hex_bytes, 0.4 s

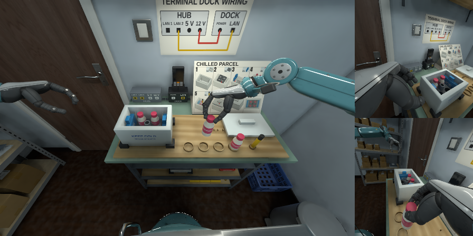R 123 313 295, -33 87 -38, -76 0 65, 22, tips 14 28 124, 21 64 126, 4 65 125. L -380 269 312, 70 71 -9, -14 0 -99, 39, tips 15 -20 124, 21 -74 125, 4 -74 125. Base. Head -3 47. Camera 523, 0 73 68, 100 0 0

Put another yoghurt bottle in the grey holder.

AFBBCC7AC86581274EEE080080080080080080080080080080080080080080080096C800800800800800800800800800800800800800800
